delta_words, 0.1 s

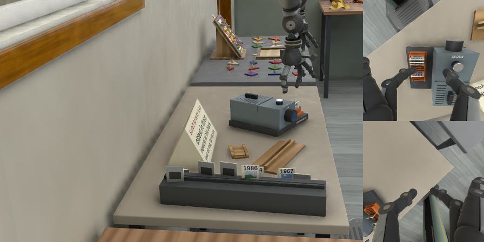R 486 511 2257, 0 100 0, 83 0 56, 27, tips 0 -23 145, 23 99 132, 0 21 147, -23 103 129. L 388 546 1849, 3 100 3, -72 4 -69, 56, tips 0 51 145, 23 -103 128, 0 -23 147, -23 -103 128. Base. Camera 702, -2 34 94, 100 6 0

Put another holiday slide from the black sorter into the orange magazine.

R right 0 tipaway 0 open 1t500500500i500503498m500500500r500500500 L left 11 up 5 near 55 cw 4 close 1t500500500i500500500m500500500r500500500 B500500500
